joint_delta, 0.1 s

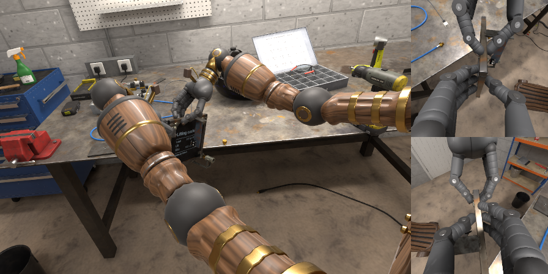R joints 66 5 40 60 -101 6, 750 -103 199, 2 83 -55, 100 3 8, 7, tips 0 -14 144, 23 6 146, 0 10 146, -23 6 146. L joints 67 -13 45 -150 98 -155, 745 -37 185, 7 -60 -80, -99 -11 -1, 11, tips 0 18 146, 23 -6 147, 0 -11 147, -23 -10 147. Torso joints 771. Camera 195 308 596, 61 -55 -57, -72 -69 -10

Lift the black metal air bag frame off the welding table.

R494500516502495509493t500521489i500493497m500483491r500491496 L494499514499506503489t500480491i500506496m500511496r500510496
